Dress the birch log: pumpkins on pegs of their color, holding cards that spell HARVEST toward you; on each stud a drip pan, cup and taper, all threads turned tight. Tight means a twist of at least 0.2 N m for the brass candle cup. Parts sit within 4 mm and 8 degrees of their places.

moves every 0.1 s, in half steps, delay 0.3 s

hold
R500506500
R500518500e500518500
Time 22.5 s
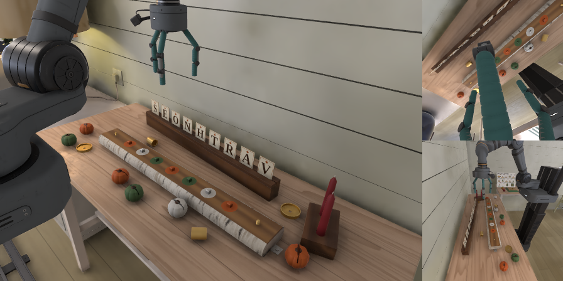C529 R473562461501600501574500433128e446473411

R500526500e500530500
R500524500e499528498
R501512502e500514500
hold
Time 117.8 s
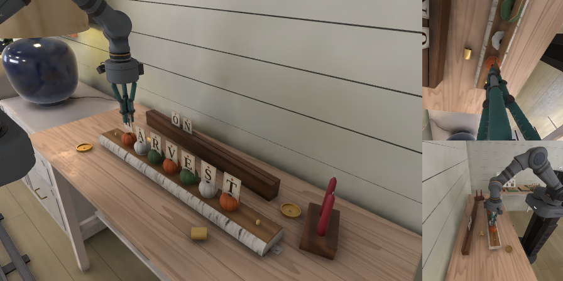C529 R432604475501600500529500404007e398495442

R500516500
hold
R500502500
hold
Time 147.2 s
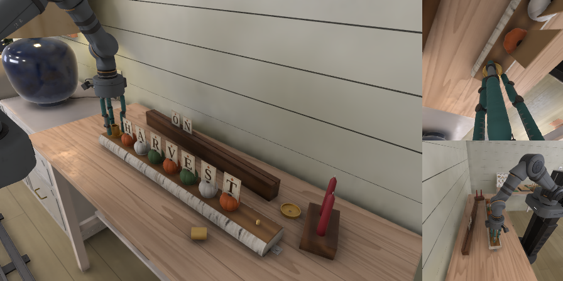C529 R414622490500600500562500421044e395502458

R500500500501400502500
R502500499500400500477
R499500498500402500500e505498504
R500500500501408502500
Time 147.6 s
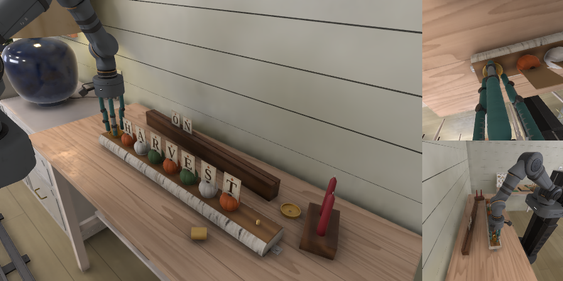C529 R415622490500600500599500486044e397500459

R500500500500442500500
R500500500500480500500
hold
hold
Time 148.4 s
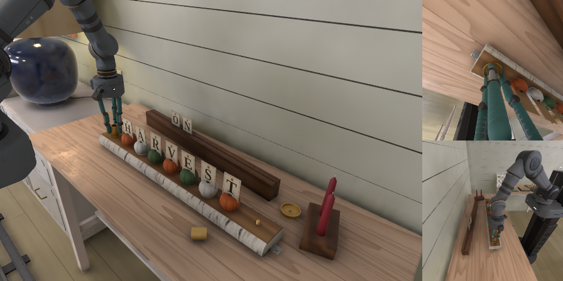C529 R414622490500600500585500552029e398499460

R500500500497608499500
R500500500499608498500
R500500500499608498500
R500500500499608498500
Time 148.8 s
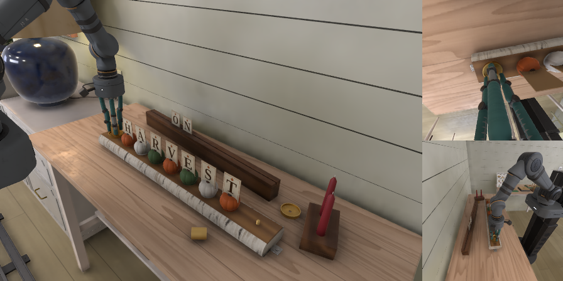C529 R415622490500600500599501483029e397500459

R500500500499608498500
R500500500499608498500
R500500500497608499500e486514492
R500500500497608499500
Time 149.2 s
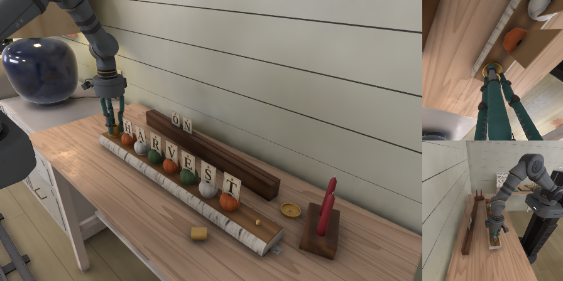C529 R415622490500600501545501411029e395502458

R500500500499608498500
R500500500499608498500
R500500500499608498490
R500500500497608499500
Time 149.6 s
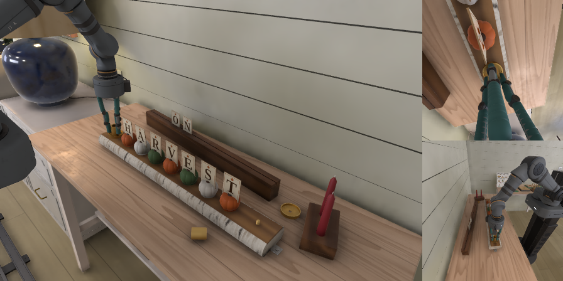C529 R415622490500600500474500403029e393504456

R500500500497610499500
R500500500497610499500
R500500500497608499500
R500500500497600499510
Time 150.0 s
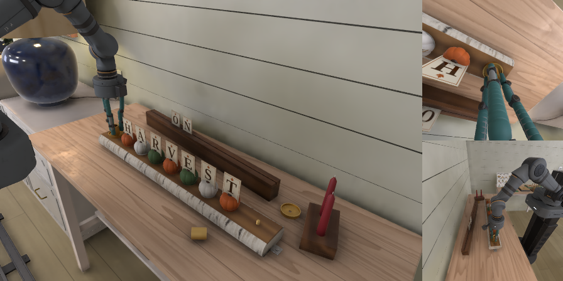C529 R415622490500600501407500463029e392505455

R500500500497564499506
R501500502497526499500
hold
hold
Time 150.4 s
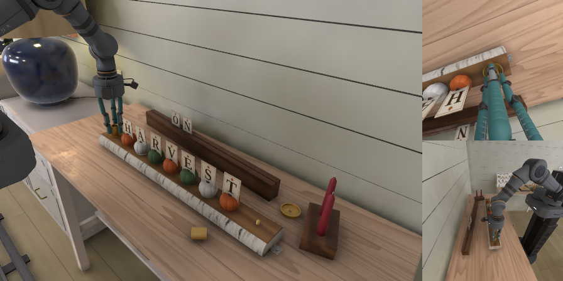C529 R415622490500600501405500533029e391506454

hold
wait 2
R500500500500454500509
R499500498501408502500e502496499
R500500500501392502500
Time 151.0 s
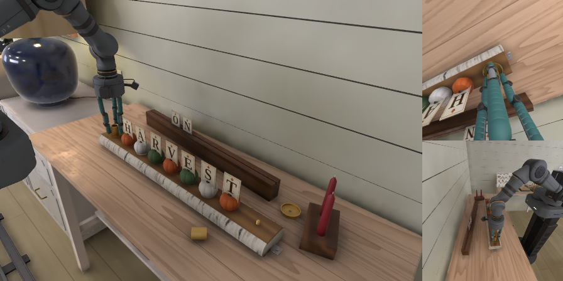C529 R415622490500600500410500543035e391507455

R500500500501392502500
R500500500500392500500
R500500500502392499500
R499500498501392502500
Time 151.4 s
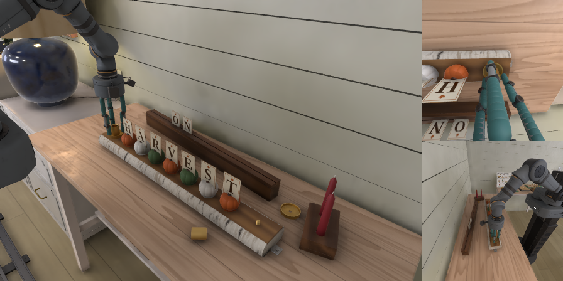C529 R415622490500600500401500489044e392506455

R500500500501392502500
R501500502501392502500
R500500500501392502500e505496502
R499500498500392500500
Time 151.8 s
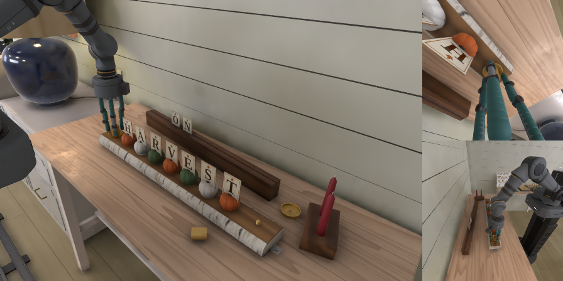C529 R414622490500600500441500419044e393504457

R499500498500392500500
R501500502501392502500
R503500501501392502500
R500500500501392502500
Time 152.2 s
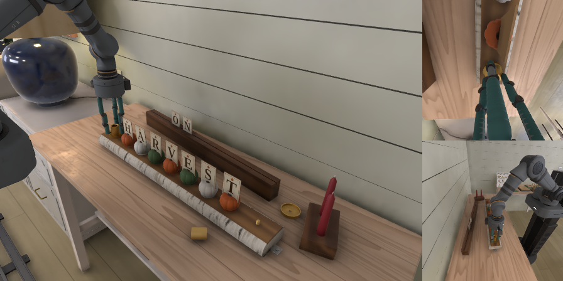C529 R415622490500600500509500400044e394503457

R499500498500390500500
R500500500500390500500
R500500500501392502477e505496502
R500500500501392502500
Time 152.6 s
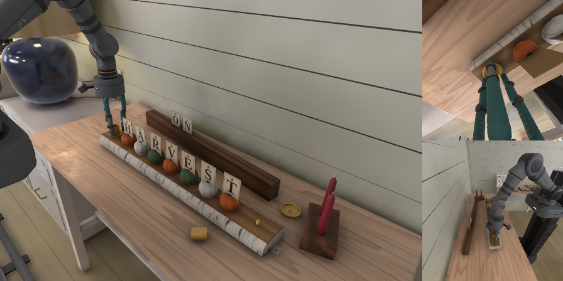C529 R415622490500600500580500440044e396501459

R500500500500400500500
R500500500500438500500
hold
hold
